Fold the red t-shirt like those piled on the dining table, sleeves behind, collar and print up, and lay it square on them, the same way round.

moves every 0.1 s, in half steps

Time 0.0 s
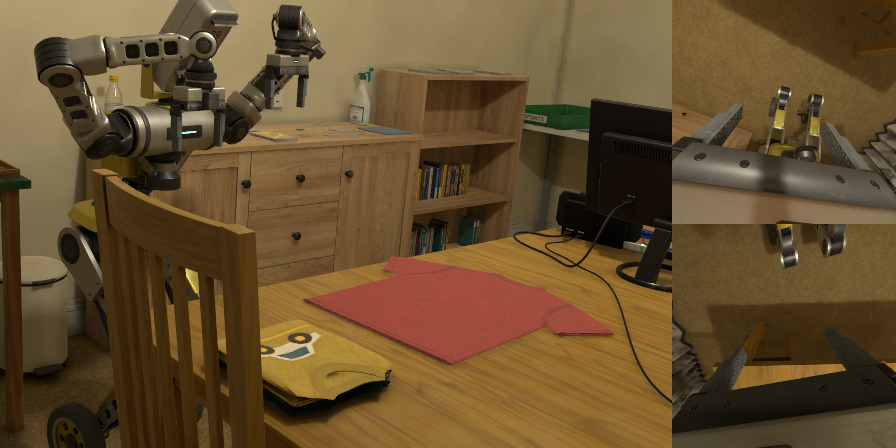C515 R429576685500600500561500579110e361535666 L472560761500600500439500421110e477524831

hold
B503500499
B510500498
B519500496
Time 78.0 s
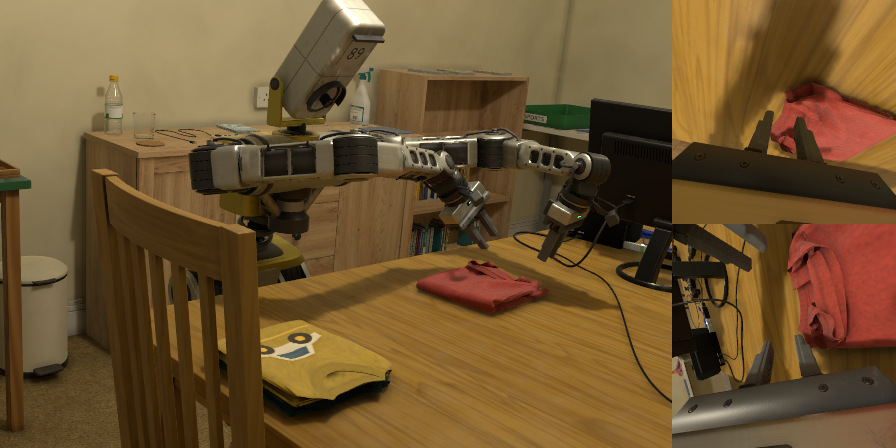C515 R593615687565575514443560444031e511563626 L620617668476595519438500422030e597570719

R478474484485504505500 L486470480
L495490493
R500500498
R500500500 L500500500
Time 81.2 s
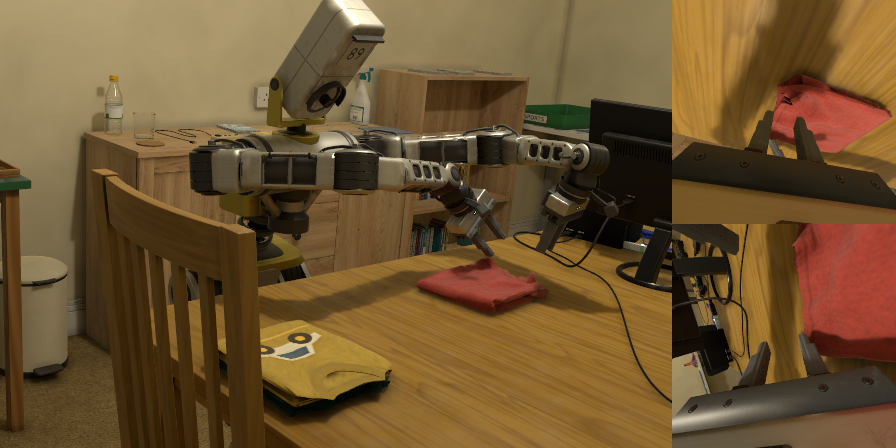C515 R598619689567571523447567449042e512570624 L618613665476595520437500423030e597568717

R475472489485506505500
R471472485481508506500
R470474483481508506500
R482484489487504505500
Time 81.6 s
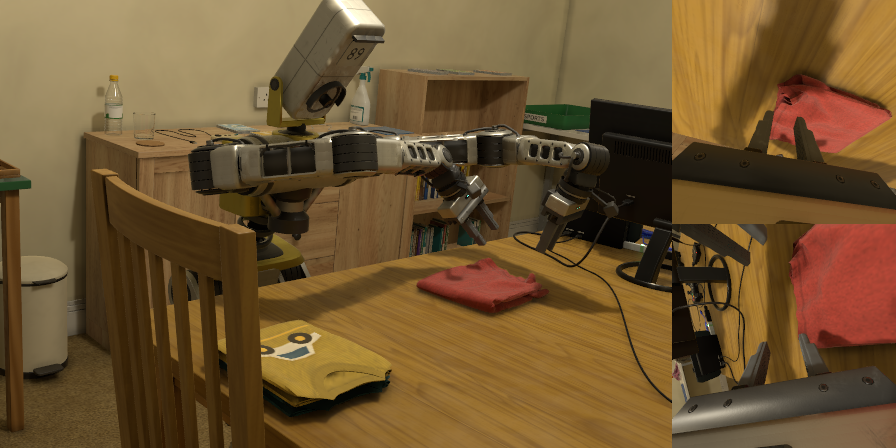C515 R593613687565575512442559444042e511562625 L618613665476595520437500423030e597568717

hold
R500500500
hold
R498500498 L498500498
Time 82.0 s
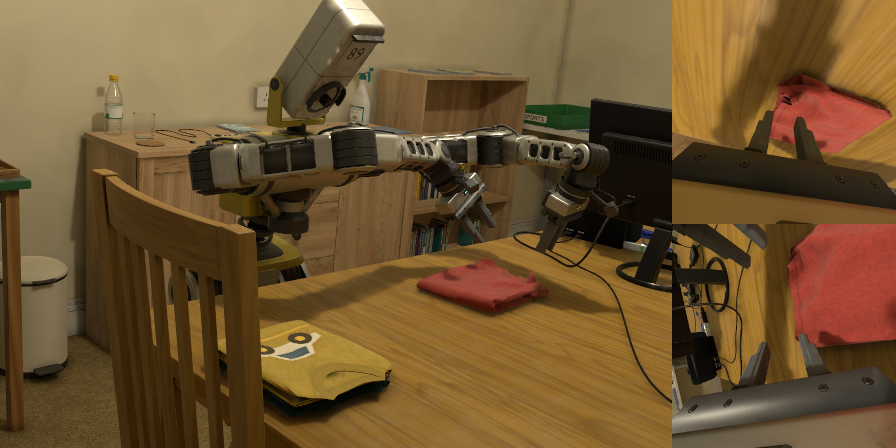C515 R591612686564576508441556442042e511561626 L618613665476595520437500423030e597568717

R490500490496500503500 L489500488
R480500480493502505500 L478500474500502500504
R470500471493502505500 L471500465500504500500
R467500468491502506500 L466500462500504500504
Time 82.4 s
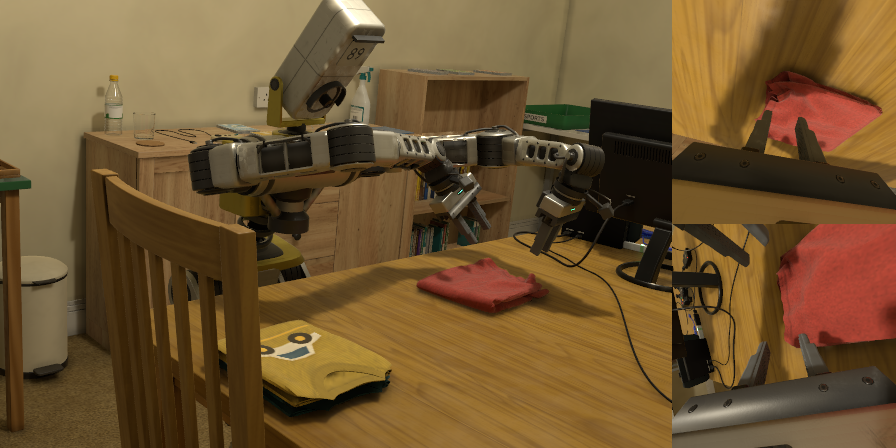C515 R587612681562578504439552440042e509559623 L613613659477595520435500424035e597568714

R465502466489502506500e484478479 L464500460502504500500
R460502465489500508500e482476479 L461500457502504498500
R460502461489500508500 L459500455502504498500e489480463
R457502460489502508503 L458500453504504497504e484476460
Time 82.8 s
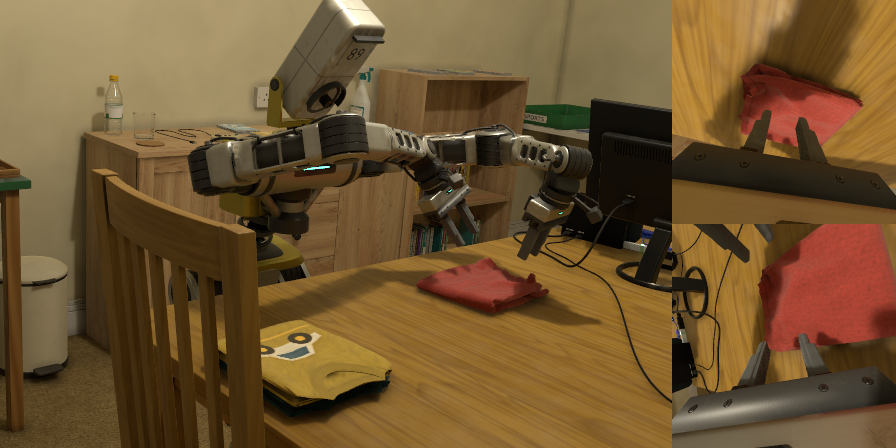C515 R578612674558582498436543437042e505554618 L605613650479595522433503426039e595566707

R457502458487502509500 L458498453504504497500e483482456
R455504458488500511500 L456500452504504497503e483494454
R455504456488500511500 L454502452503504495500
R454506454488500511500 L452506452505504495500
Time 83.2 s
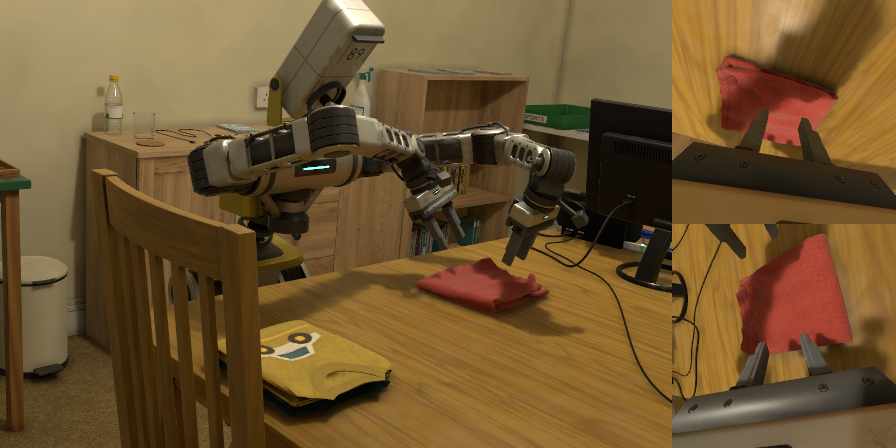C515 R568613664552585490433533434045e501551612 L595613640482595526431507428042e591564697

R454510454488500513500 L454512454505504493500
R455514456488500513500 L457516456504504491503
R460518461490500510500 L462520461504504491500
R466522464492500510500 L467524466505502493500
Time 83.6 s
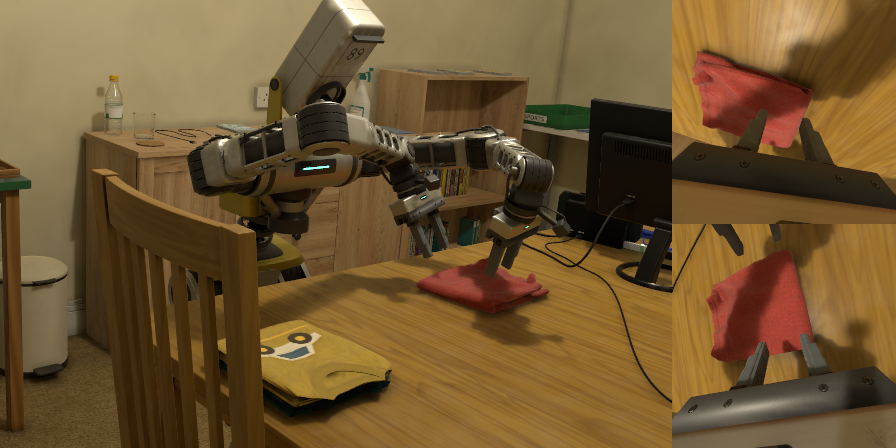C515 R559616655545588483431522431045e496549607 L586617631489595530429514430045e586565687

R476528472493500507500 L475528474505500495500
R482532481495500505500 L482532481
R487538486 L487536488502500498500
R492540491498500502500 L490538492
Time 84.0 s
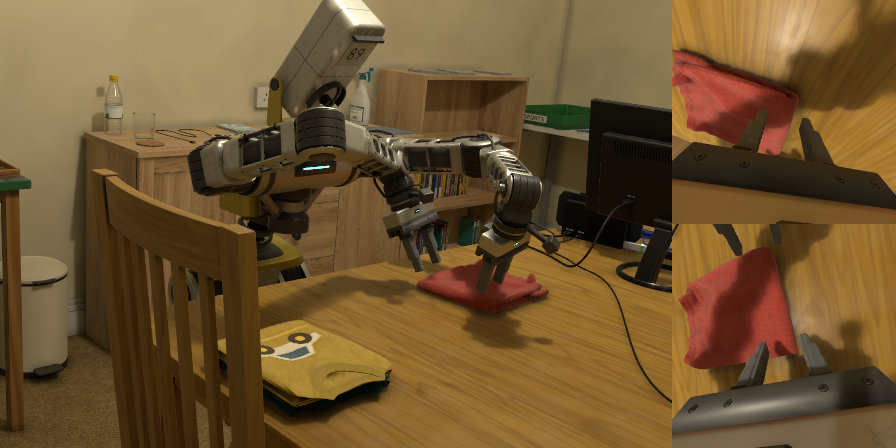C515 R556624651542589480430518431045e495551605 L582624627491594532430517431045e583568681

R495528497 L495524495
L500510500
R500500500
L500500500
hold
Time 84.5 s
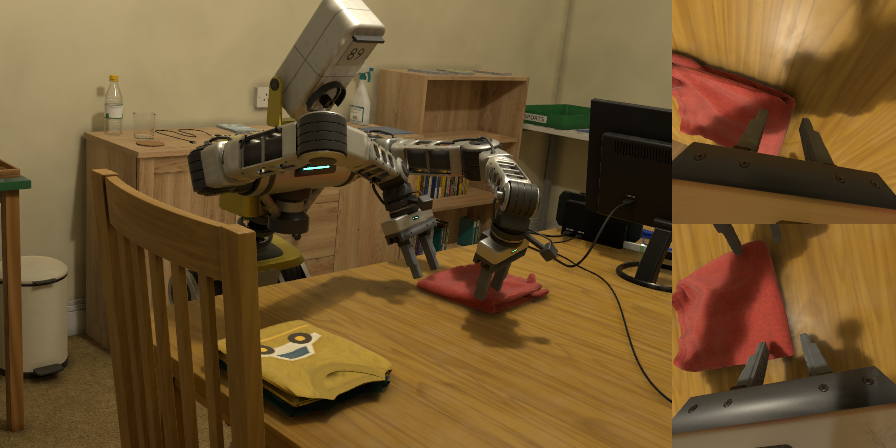C515 R555626651542589480430517431045e496553604 L582626627491594532430517431045e583570681

R500504500 L500504500
R500508498 L500508500
R500514498 L500514500
R500516498500502500500 L500518498
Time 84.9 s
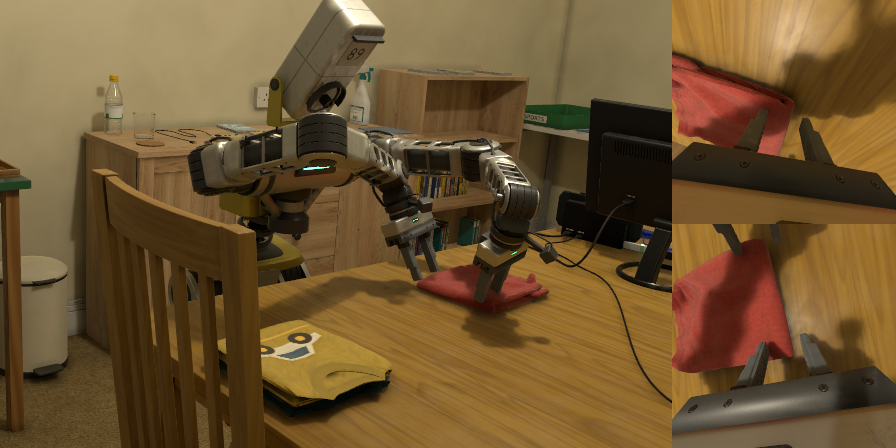C515 R555628650542589480430517431045e496554604 L582628626491594532430517431045e583571681

R500518500 L500518498
R500518500e505502503 L500518498
R500514500500500498500 L500516500
R502510500 L500512500
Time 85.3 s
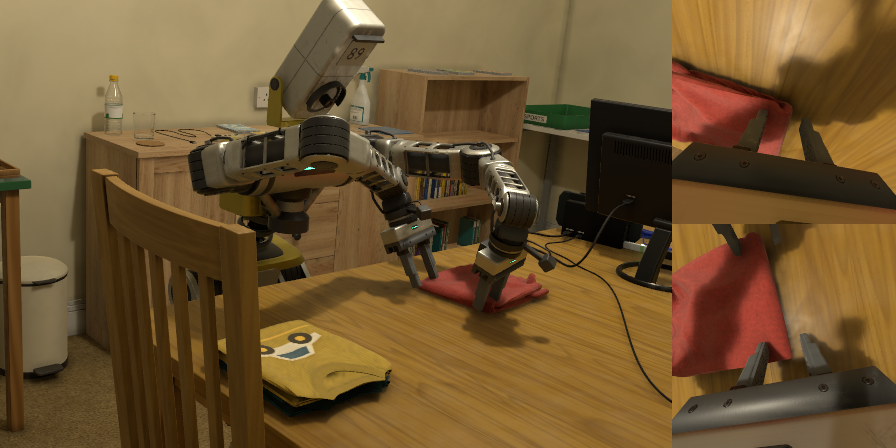C515 R555631650542588480430517431045e497555605 L582632626491594532430517431045e583573680

R500506500
hold
hold
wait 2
R500504500 L500504500
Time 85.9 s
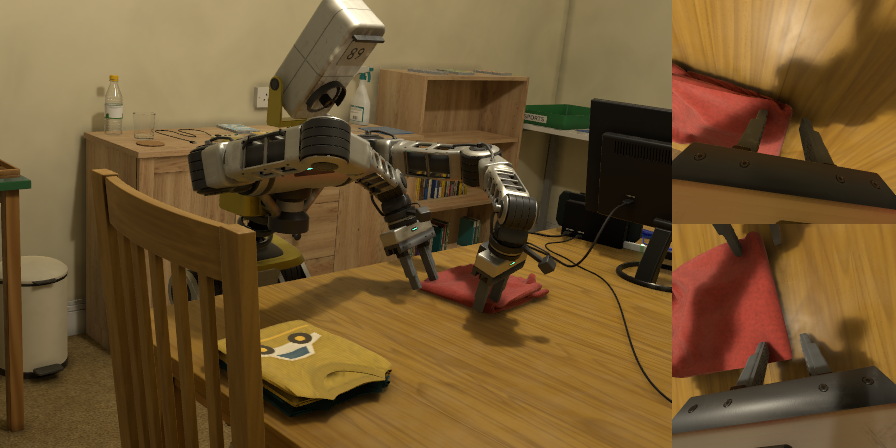C515 R555632650542588479430518431045e497555605 L582632626491594532430517431045e583573680

R500508500 L500512502
R500510500 L500516502
R500506500 L498514502
R500504500 L498508500
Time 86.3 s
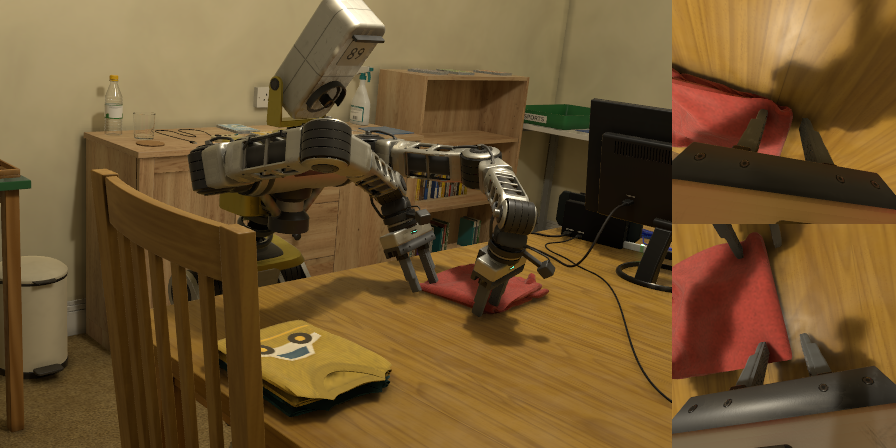C515 R555633650542588479430518431045e498556605 L582635626491594532430517431045e583574680

hold
R500504500
L500506500
R500502498
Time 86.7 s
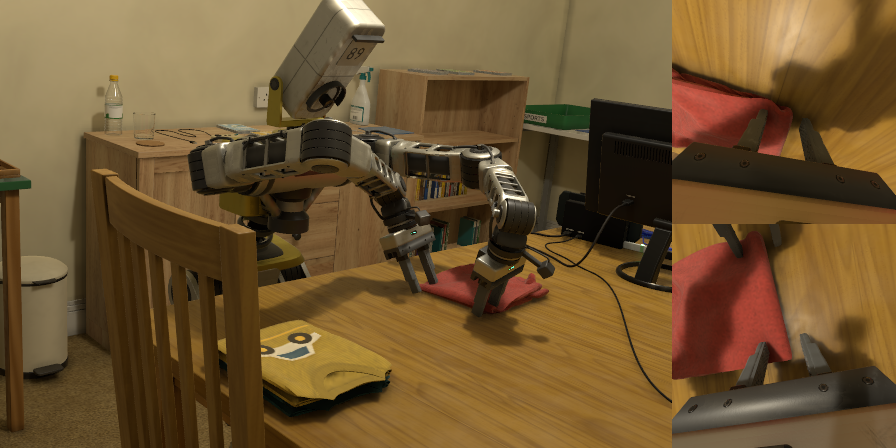C515 R555634650542588479430518431045e498556605 L582635626491594532430517431045e583574680

L500506502502500500500
hold
hold
hold
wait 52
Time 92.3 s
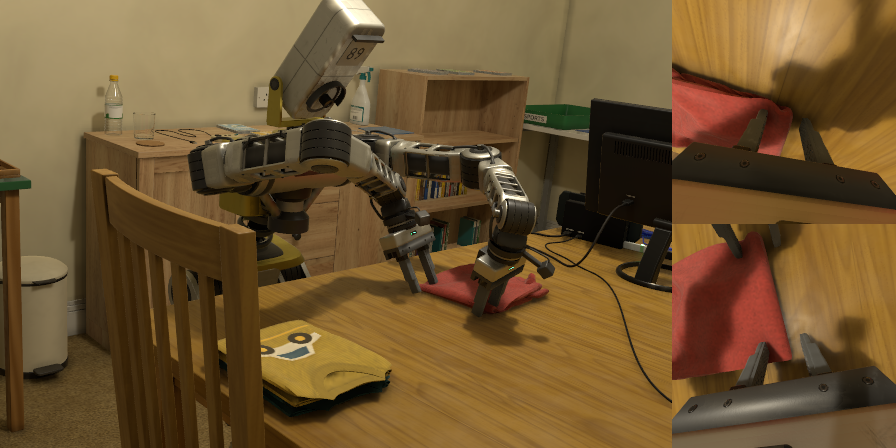C515 R555634650542588480430518431045e498556605 L582635626491594532430517431045e583574680

R502502500500500500495 L500506502502500500493
R504502501
R505502503500500502488 L503504505500500500493
R505502505 L505506507
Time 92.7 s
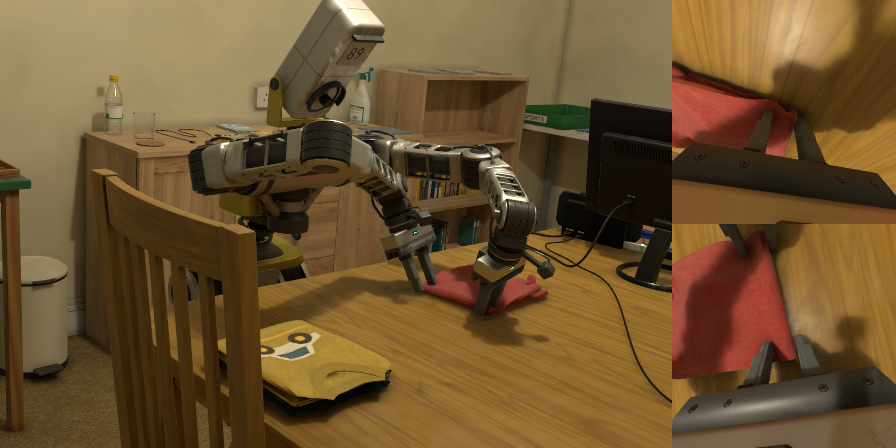C515 R556634650542589480429517431033e498557605 L582635627492594532430517431032e583574680

R507502507500500500492 L507504507500500500490
R507502507 L507504507500500500490
R507504505500500500490 L507506507500500502494
R507504505500500500490 L508506509
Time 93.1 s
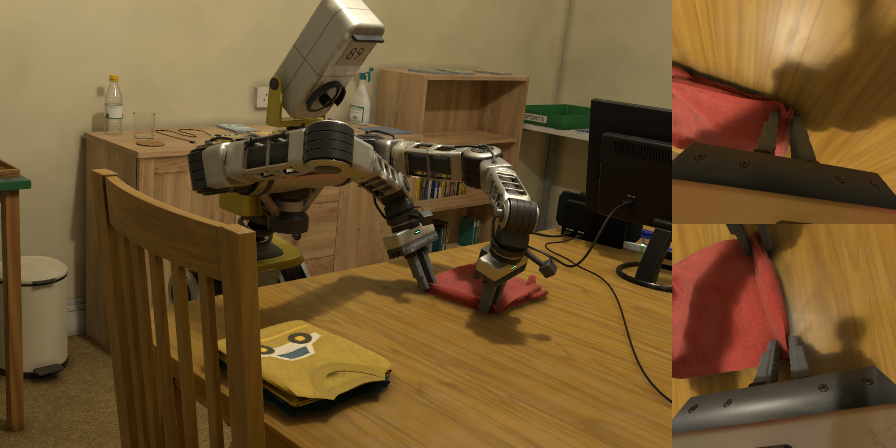C515 R557634652542588480429518431015e499557606 L584635628491594532430517431017e584574682

R507504507500500500496 L507508507500500500493
R507504507 L507506507
R505504505500500502494 L507506507502500500494
R505504505500500502494 L509506506502500500494
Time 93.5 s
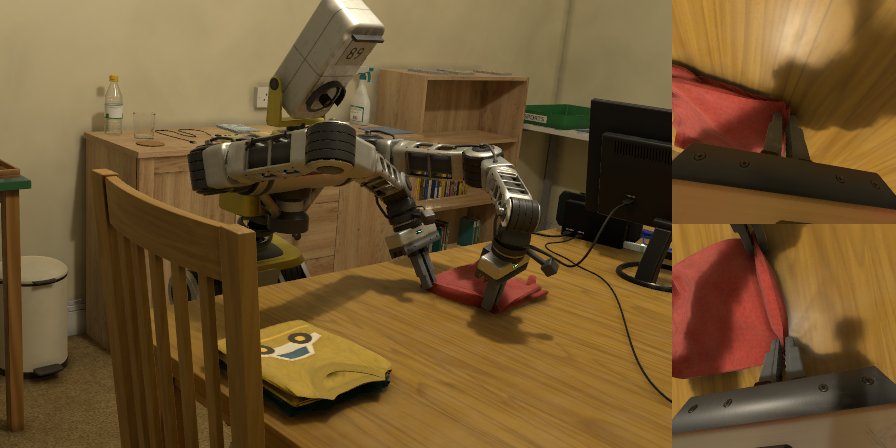C515 R558634653542588479429517432007e500557607 L585634629491594533430518431007e585574683

R505504505 L507508505
L507508505
R503504504
hold
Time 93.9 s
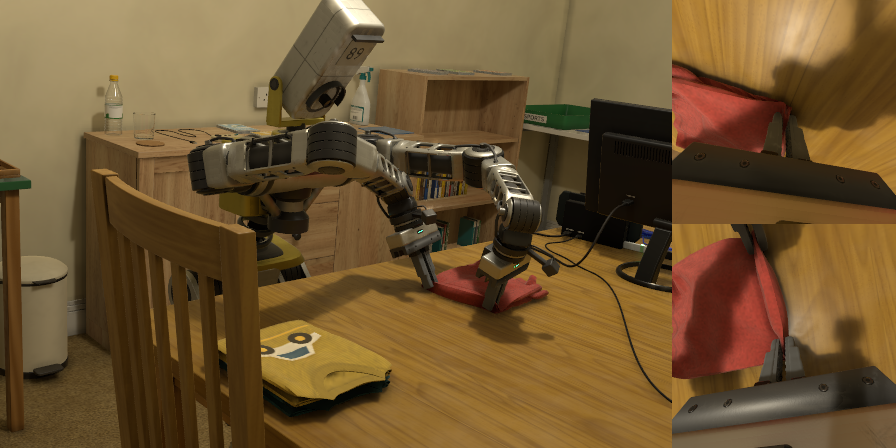C515 R559634653542588479429517432007e501557608 L585634630491594533430518431007e585574683

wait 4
R500502502 L505506503
R503492504500498500500 L505496505
R505480507 L507484507498498500500
R508470509500498502500 L509472506
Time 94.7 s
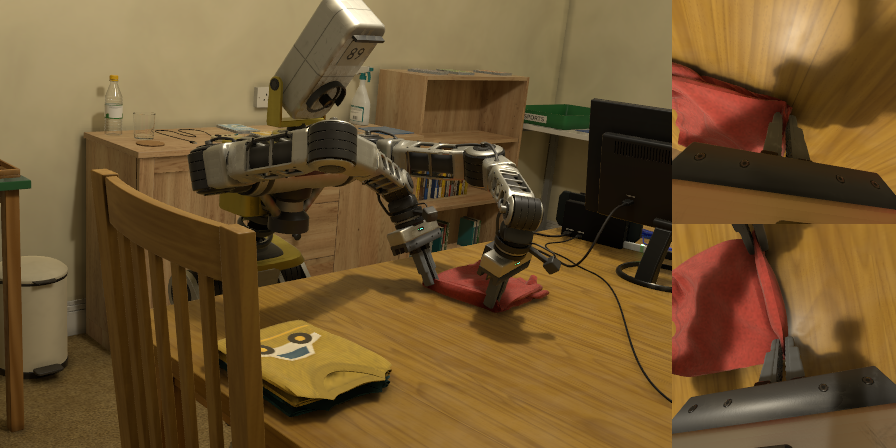C515 R559632654542588479430517431006e501557608 L586633630491594532430517431007e585573684

R508464509 L509464506
R507460507 L507460507
R507456507 L508458509
R507452507498500500500 L507454507498500502500
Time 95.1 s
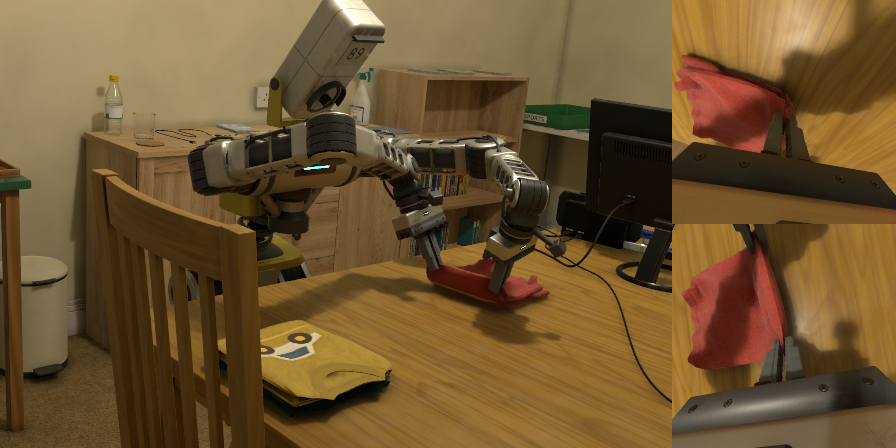C515 R561623656541589480430517430006e500553610 L588624632491594532430517430007e586569686

R507450507498500502500 L505452507
R505448507498500502500 L505448505498500502500e498470509
R503446504496500503500 L502446502496500503500e493458507
R502442502496500503500 L500444500495500505500
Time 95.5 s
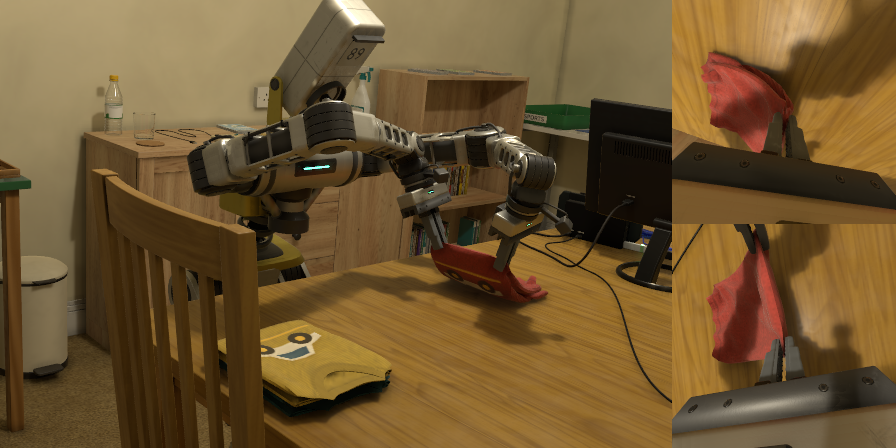C515 R562612657540589478430514430006e499548612 L589613633489595530430514430007e586562688

R502440500497500505500 L500442498495500507500e491466506
R500438498495500507500 L500440498491500508500e491460508
R498438498493498507500 L497440496490500510500
R497438496492498510500 L495440497488498513500
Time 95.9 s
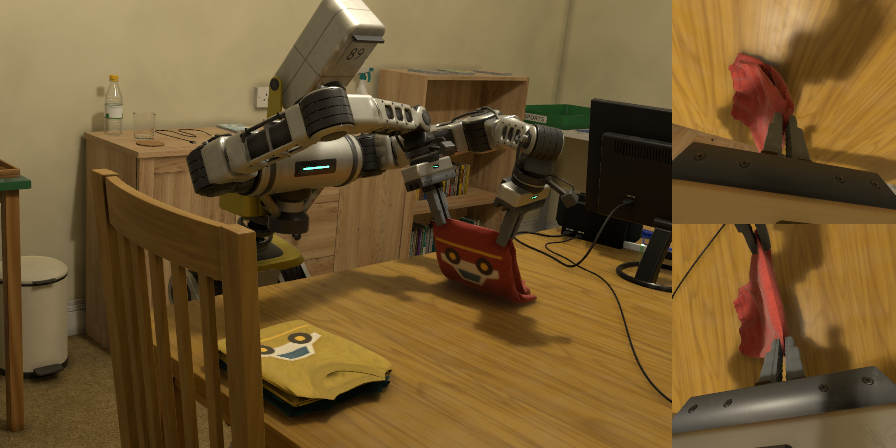C515 R562599657536590475430509429006e497543614 L588600632483596524429505430007e584555690

R497440495492498510500 L495442495486498513500
R495444497492498510500 L495444497486498513500
R493446495492496510500 L495446495488496513500
R489446488492494510500 L494448491488492513500
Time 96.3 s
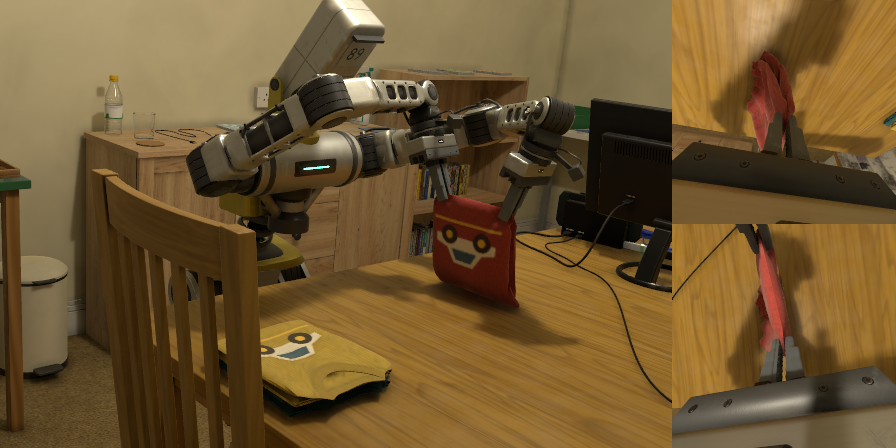C515 R561588656531591471431500428006e496538618 L587590632475595515430493429007e584552692

R486448478492490512500 L491450487488490513500
R480450471490486512500 L489452486489486514500
R477454466490484510500 L489454484489484514500
R475460464490482510500 L489460484488482513500
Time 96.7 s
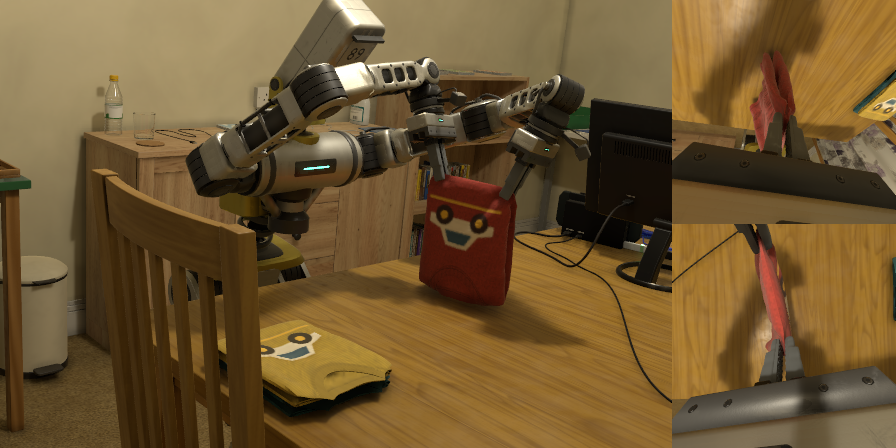C515 R557575650526591467439489422006e492534618 L585578629463593503440478423006e583550691

R475466464488482511500 L489468484488480513500
R477476464488482511500e471478489 L491478484488480513500
R479484463488482511500e466474491 L491484484490482510500
R480488461490482510500e471484485 L493488483490482510500
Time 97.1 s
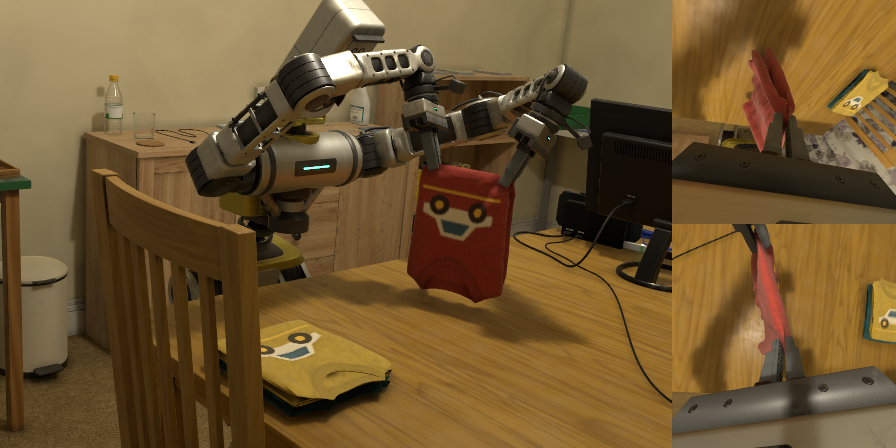C515 R552570642523590463452477416006e486530615 L583572625456589490453467418006e584549694

R482490463490482510500e476494480 L495490483489482508500
R484492462490480510500 L494492481489480508500
R484492460489480508500 L493492483489480508500
R486494458489482506500 L495494483491482508500
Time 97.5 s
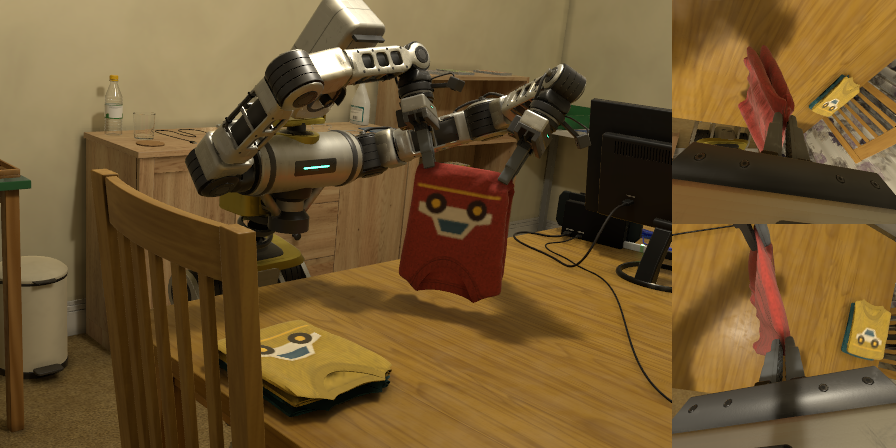C515 R548568634523588459466468412006e481529610 L581570621453585477467458415006e587550698

R486496460489482506500 L497494482491482506500
R489496463491484506500 L495496483491484506500
R491496465491484506500 L495496487493484505500
R491498467491486506500 L497496486495484505500
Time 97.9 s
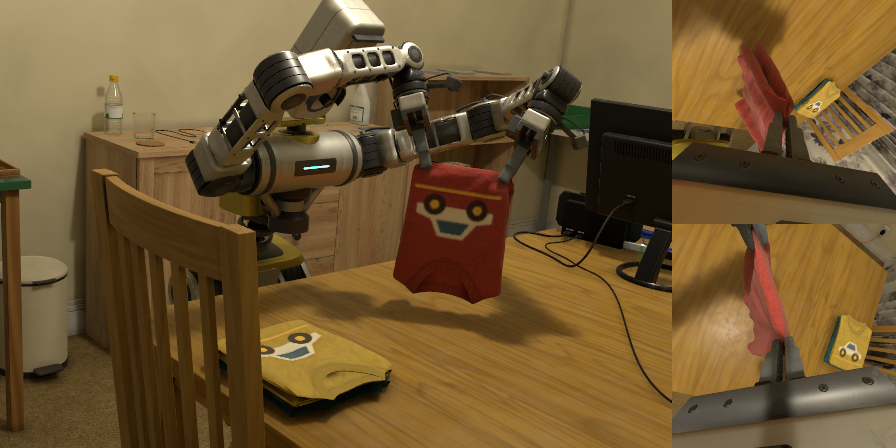C515 R546567627525587456477461411006e477530605 L580570618453582467478453415006e588551701

R492500469493486505500 L497496486495486503500
R493500473493488504500 L496498489495488503500
R495500476494490501500 L496500491495490503500
R497498486496494501500 L499500494496494501500
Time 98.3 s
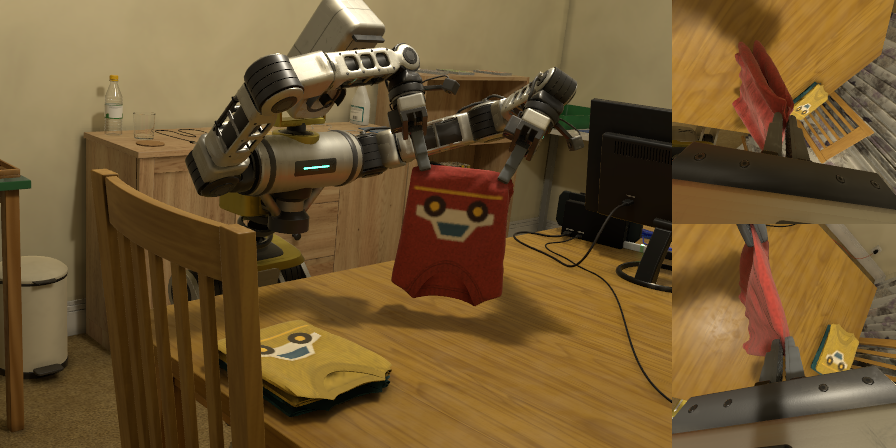C515 R545567620527585454488455411006e473531601 L579569615455579459488449415006e589552704

hold
hold
hold
hold
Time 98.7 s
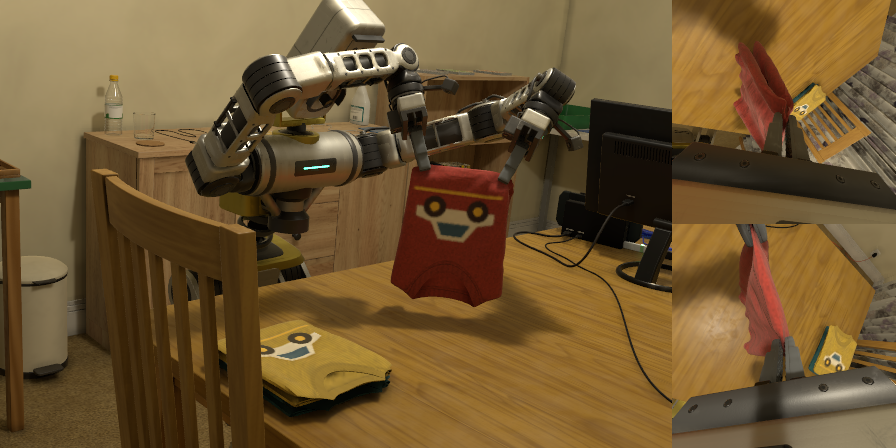C515 R544567619527584454489455411006e473531601 L579569615455579458489448415006e589552704

hold
hold
hold
hold
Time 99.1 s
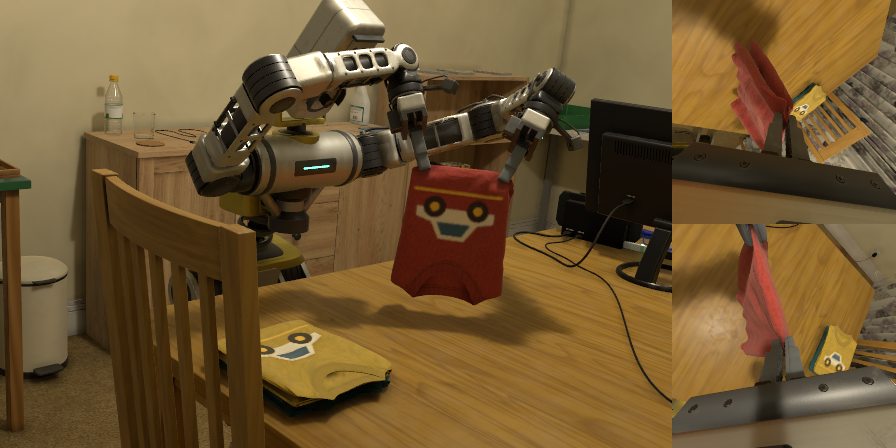C515 R544567619527584454489455411006e473531601 L580569615455579458489448415006e589552704

hold
hold
hold
hold
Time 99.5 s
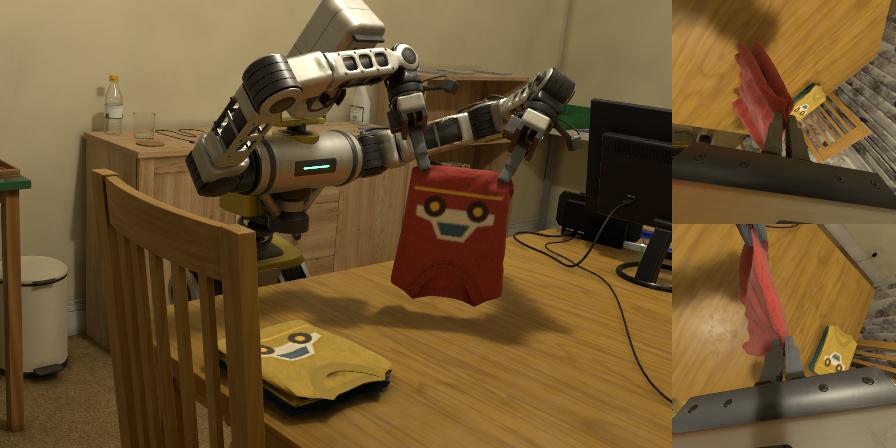C515 R544567619527584454489455412006e473531601 L579569615455579458489448415006e589552704

hold
hold
hold
hold
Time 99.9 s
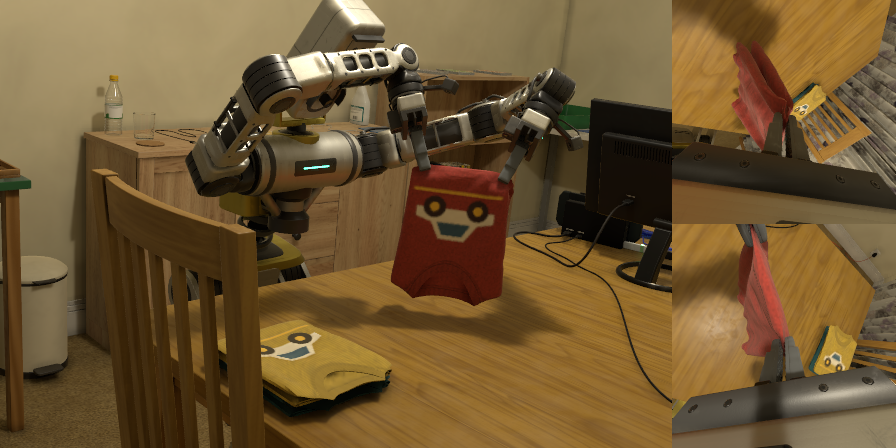C515 R544567619527584454489455411006e473531601 L579569615455579458489448415006e589552704

hold
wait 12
B500500495
B500500482
R498500498 B500500465
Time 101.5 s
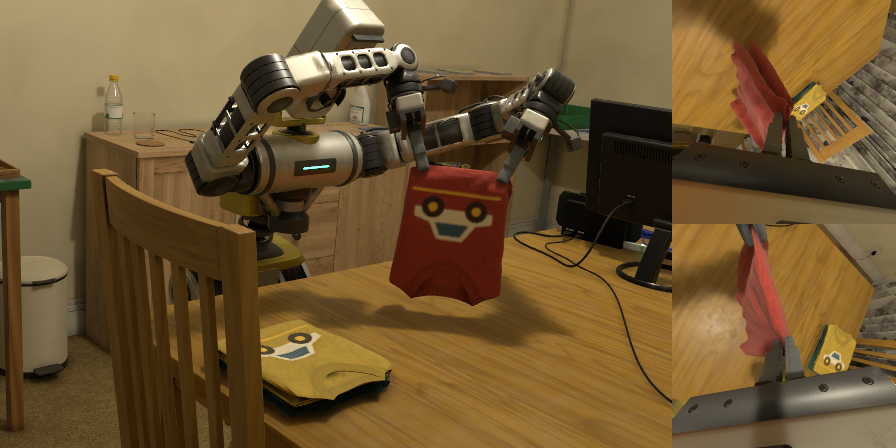C515 R543567618526584453487455412006e471531601 L578569613454579459487448415006e590552701

L498500498 B500500450
L498500498 B500500439
L498500498 B500500434
R498500500 B500500434
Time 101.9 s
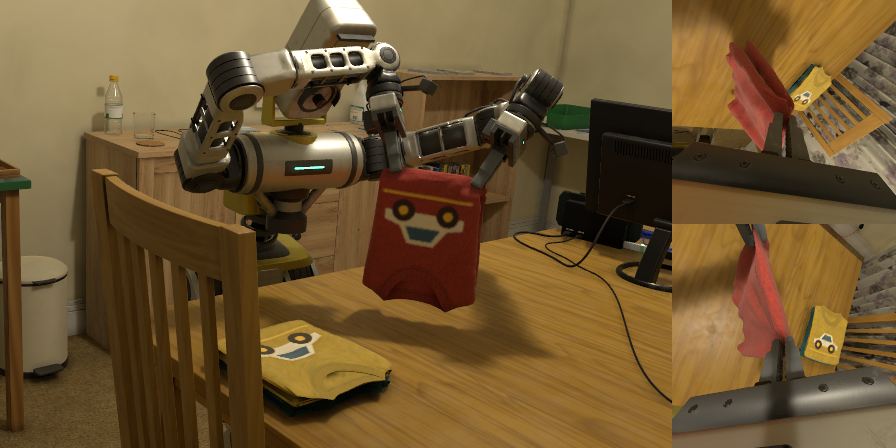C515 R530567608519584450474455415006e454531603 L564569599449579466475448418006e589552682

B500500440
R500500500 B500500451
B500500466
B500500483
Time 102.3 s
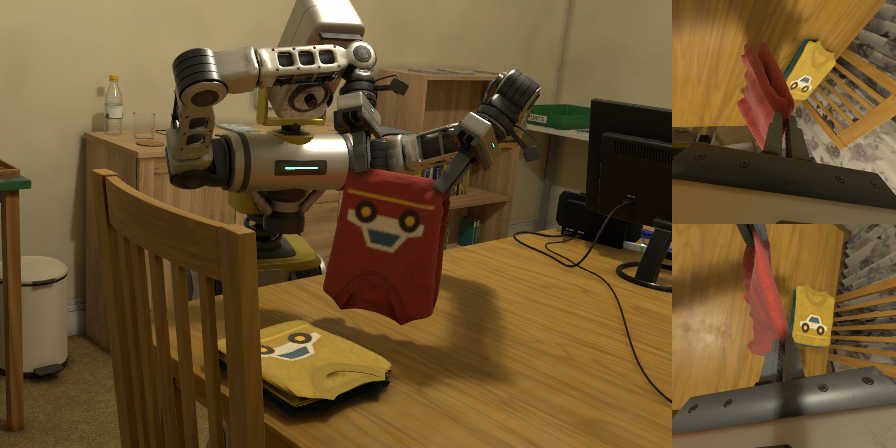C515 R515567600510584447460455420006e440531607 L546569585444579475462448423006e585552665

R502500502500500502490 L504498501
hold
L502500502
hold
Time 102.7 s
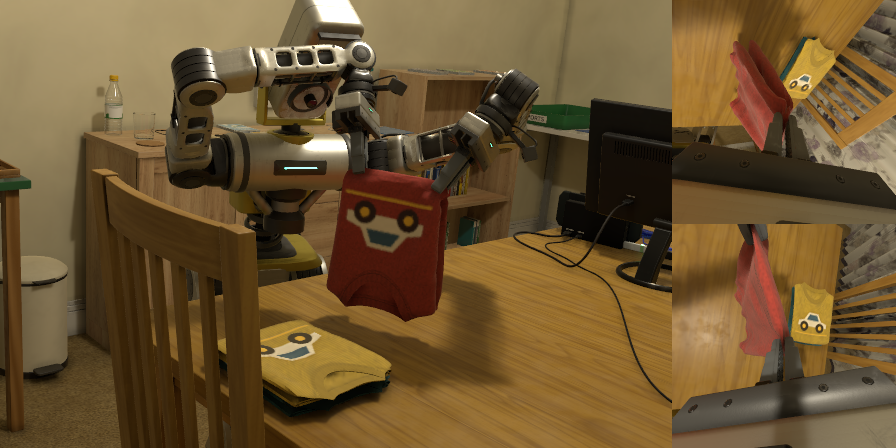C515 R513567600509585447460455420005e440531608 L545569584444579476461448424006e585552664

L500500500
hold
hold
hold
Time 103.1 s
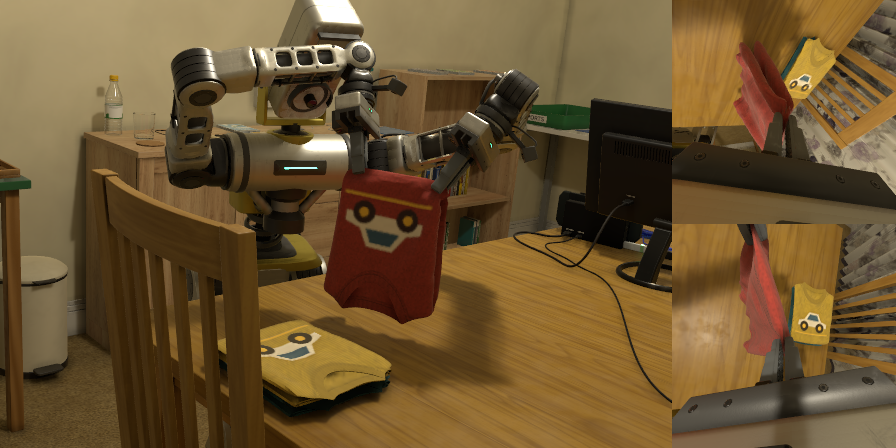C515 R513567600509585447460455420005e440531608 L545569584444579476461448424006e585552664

hold
hold
hold
hold
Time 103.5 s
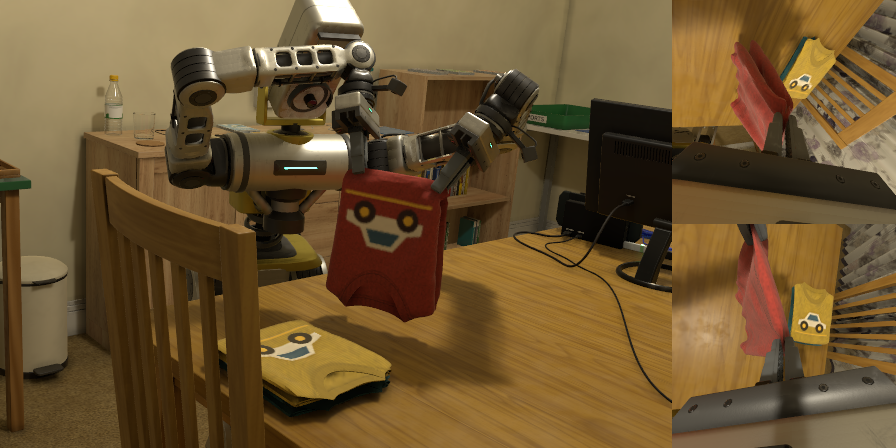C515 R513567600509585447460455420005e440531608 L545569584444579476461448424006e585552664

hold
hold
hold
hold
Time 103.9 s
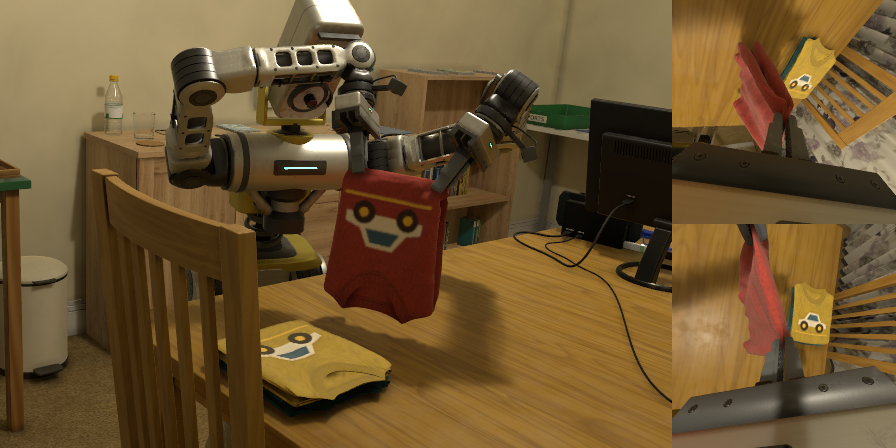C515 R513567600509585447460455420005e440531608 L545569584444579476461448424006e585552664

hold
hold
hold
hold
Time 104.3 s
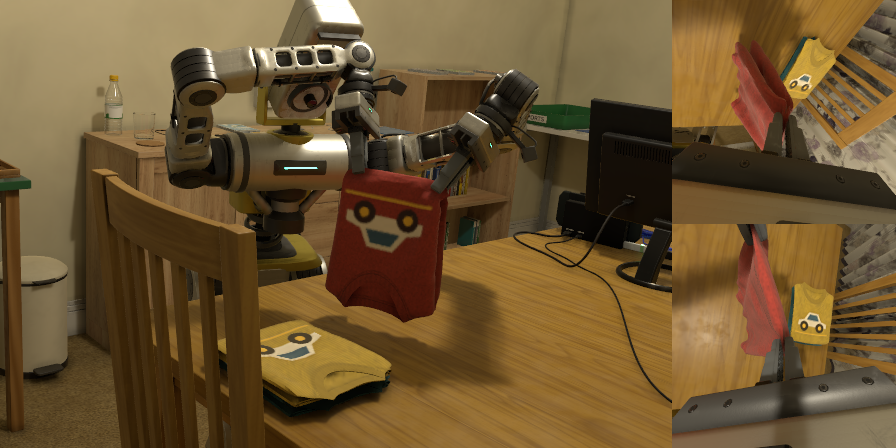C515 R513567600509585447460455420005e440531608 L545569584444579476461448424006e585552664

R499500494498498500500 L500498498500498500500
R498500488496496501500 L499498494498496500500
R497498482494494501500 L498498490496494503500
R496496478495494503500 L500498488496492503500
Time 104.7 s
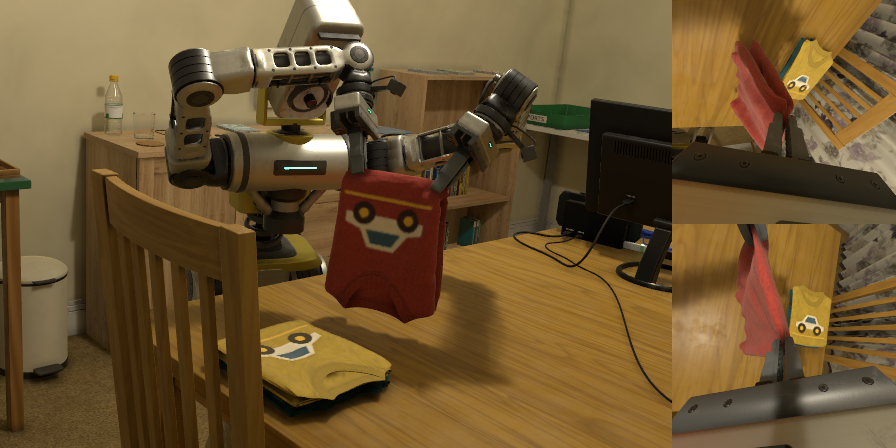C515 R513567598510583446462453420005e439532607 L545569583444578473463447424006e585552664

R493496475495492503500 L499496486496490503500
R492498469493490504500 L498496482496488503500
R493498465491486504500 L498496480495486503500
R493496463491486506500 L498496478493486504500
